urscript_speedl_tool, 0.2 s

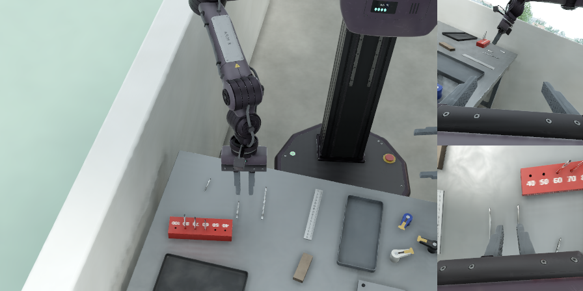R 75 1367 975, 4 96 -28, -100 6 6, 22. L 535 1326 1062, -99 11 3, 0 -25 97, 110. Camera 1437, 1 77 63, 100 -1 0

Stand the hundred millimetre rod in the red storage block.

speedl(in_tool([-0.035, -0.090, 0.014, -0.07, -0.68, 0.11]), a=5) # right
rq_move(205) # right
speedl(in_tool([0.000, 0.000, 0.000, 0.00, 0.00, 0.00]), a=5) # left
rq_move(0) # left
